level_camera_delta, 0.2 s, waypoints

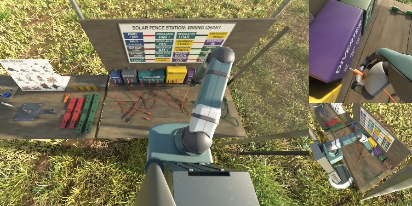R 328 833 617, -49 76 43, 82 57 -6, 2, tips 20 34 106, 20 56 109, 6 46 62. Base. Head 0 64. Camera 896, 0 90 44, 100 0 0

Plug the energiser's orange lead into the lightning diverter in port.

R502499508502491496499t502513493i501488493m500500499 B499500500
